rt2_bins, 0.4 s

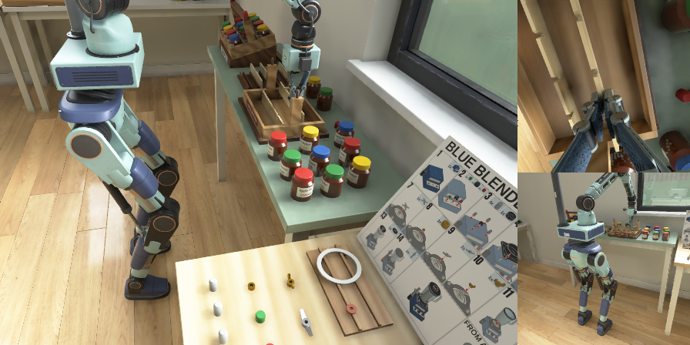R 570 -127 871, 0 1 -100, 100 7 0, 4. Base. Camera 243 -1146 1395, 17 78 -60, 98 -18 4

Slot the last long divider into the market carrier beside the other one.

0 128 129 110 128 128 128 255 128 128 128
